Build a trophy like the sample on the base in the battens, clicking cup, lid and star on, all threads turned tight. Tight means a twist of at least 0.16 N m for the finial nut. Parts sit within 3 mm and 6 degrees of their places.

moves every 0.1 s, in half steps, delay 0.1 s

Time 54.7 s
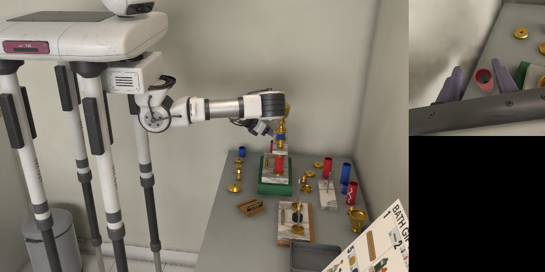C526 R571681632576559527534500406049e549609537

R500502500
hold
hold
R502520495
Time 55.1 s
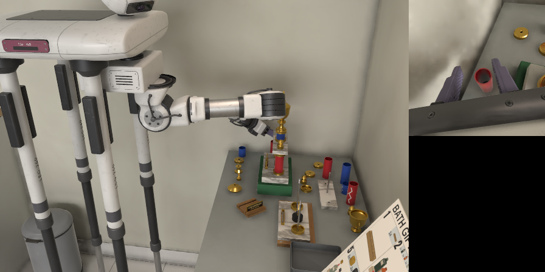C526 R571681632576559527534500406049e549608537

R502540490
R503548492
R501546497
R500536500
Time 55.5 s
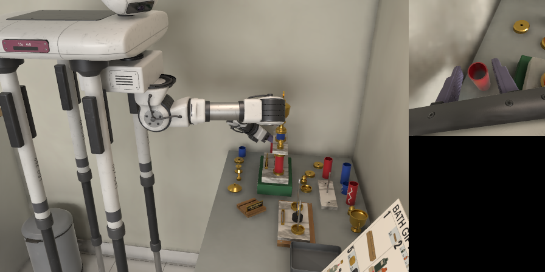C526 R571690631576559527534500406049e549615537

R500526500e500512509
R500516500
hold
hold
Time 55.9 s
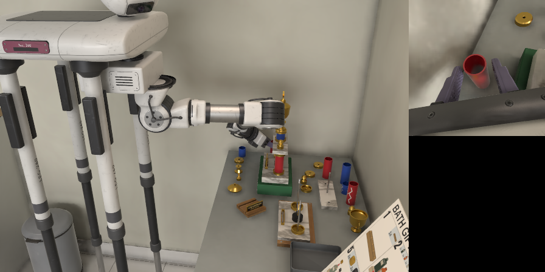C526 R571694631576559527534500406049e549617538

R499500498500500500478
hold
R500500500
hold
hold
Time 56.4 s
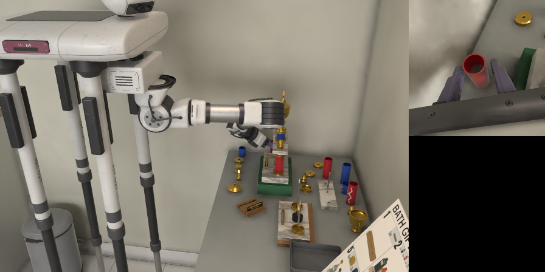C526 R571694631576559527534500406038e549617538

hold
R500496500
R500474500
R502450499
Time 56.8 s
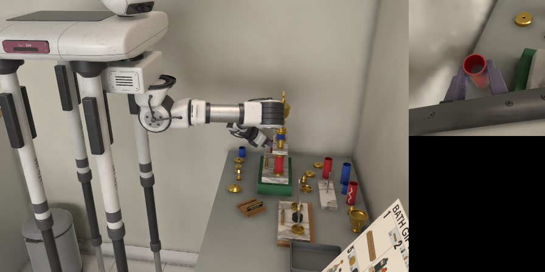C526 R571691631576559527534500406032e549616537

R501424497
R501404497e498434479
R503396497e495424478
R502396495500498500500e491428474
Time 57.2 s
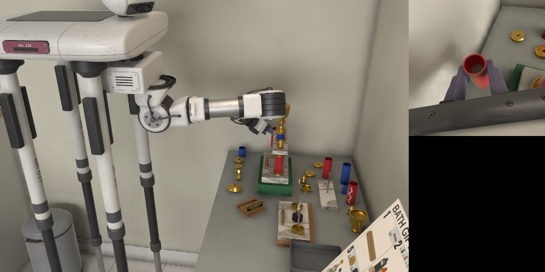C526 R572672630576559527534500406032e548603533

R505396491e487434471
R506396489500498500500e483432466
R507396486500498500500e480434463
R508398483500498500500e479446457
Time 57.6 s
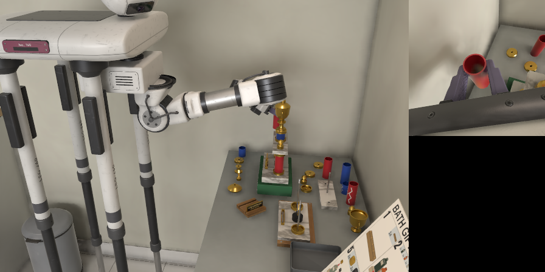C526 R573649628576559529535500407032e544588526

R511400480500496500500e484478448
R515402474500494500500e484490444
R517404464500494500500e486506437
R520408456500492500500e479502433
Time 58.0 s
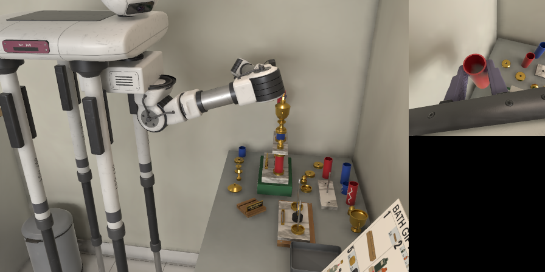C526 R575627622574559532539500408032e541585513

R526420445500490500500
R532432434502488499500
R536452423502486499500
R541474414500484500500
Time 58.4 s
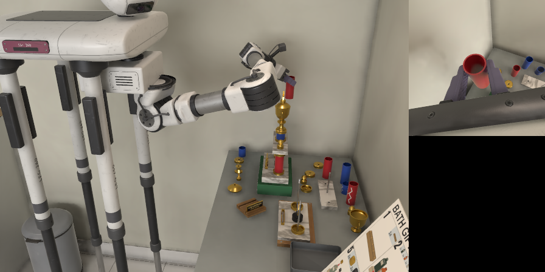C526 R582612608571559539547500412032e533585495

R542494410500484500500
R538506407500484500500
R533510405500484500500
R526510404500482500500
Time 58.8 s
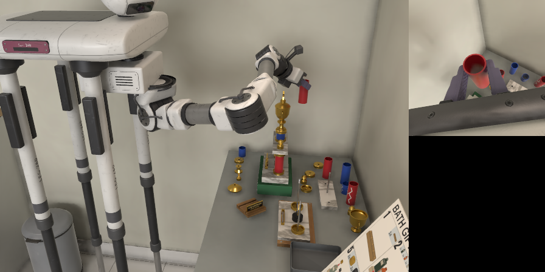C526 R590612587566559547558500418032e521593476

R518512401500482500500
R511512399500482500500
R502512399500482500500
R496512399500482500500
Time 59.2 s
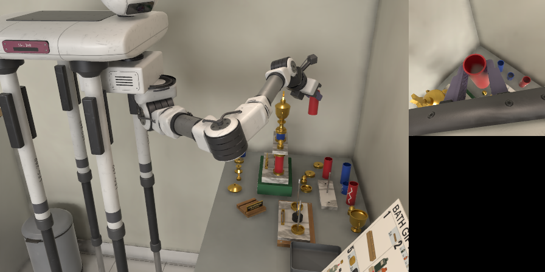C526 R593615565559559556569501427032e506604462

R487510399500482500500
R479512400498482501500
R471512403498482501500
R467512403498482501500
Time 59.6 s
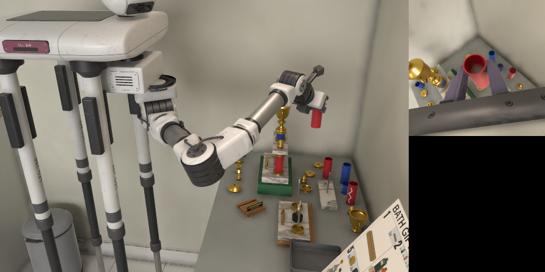C526 R588617543551558563578500437032e492617455

R463512405498482501500
R461512406500482500500
R459518406500482500500
R460526408498484501500
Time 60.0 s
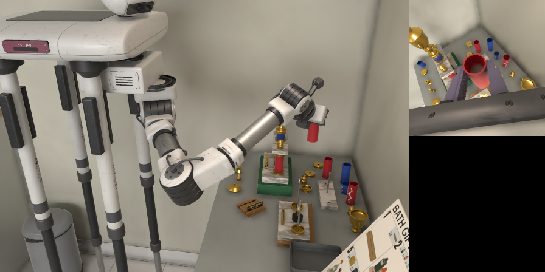C526 R580620522543558570585500448032e480627452

R464544417498486501500
R470564430499486503500
R479586450499490503500
R486598469498494501500
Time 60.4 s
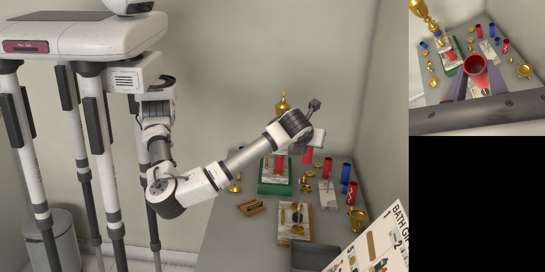C526 R573633507536558573590500456031e471638452

R494598485
R498590494
R500566500
R500538500
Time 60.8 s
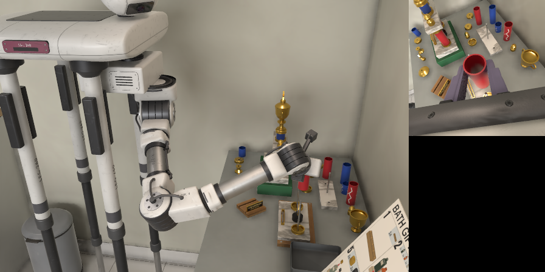C526 R572652505535558574590500457031e467648456

R500516500
hold
R500500500
R500500500
R498500496
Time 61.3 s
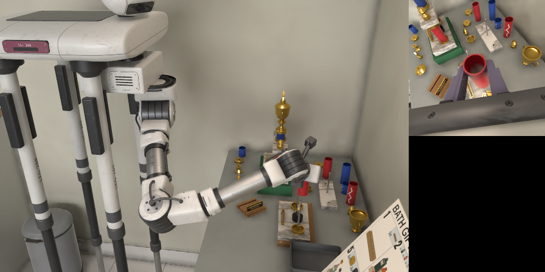C526 R572654505535559573590500457032e466649456

R492504482
R486508469
R490512476
R496516491
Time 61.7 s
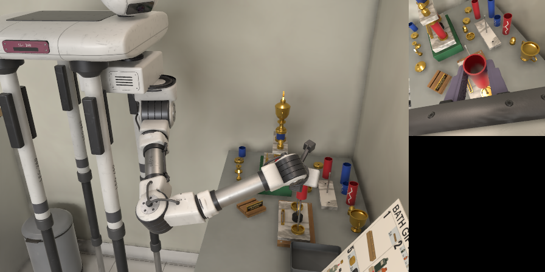C526 R570655501535558573590500457032e464650456

R499520498
R500524500
R500536500
R500550500
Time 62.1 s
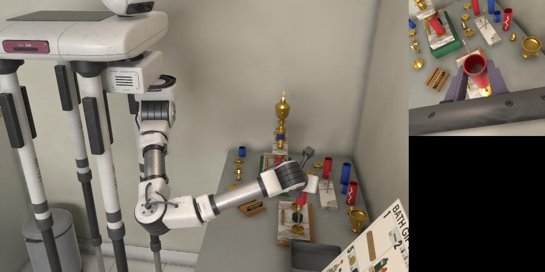C526 R570661501535559573590500457032e463653457

R500562500
R500566500
R500568500
R500566500
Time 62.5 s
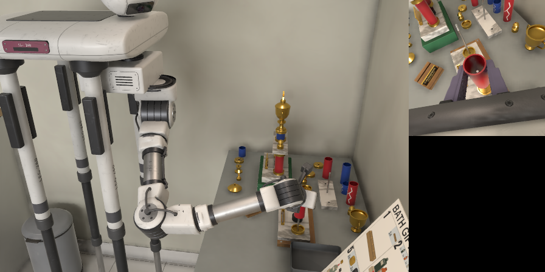C526 R570675501535558573590500457032e461660461

R499554498498500501500
R499540498
R500530500
R500522500
